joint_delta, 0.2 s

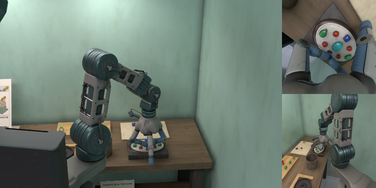R joints 28 12 4 130 0 46 36, 423 -265 36, 0 0 -100, 23 -97 0, 7, tips 0 -13 128, 114 0 146, 0 13 127, -115 0 146. Torso joints 502. Base. Camera -1012 -436 951, 90 13 -42, 14 -99 1

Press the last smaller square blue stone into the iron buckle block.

R500500516506500478500498t500501499i500500500m500498499r500500500 B500500500
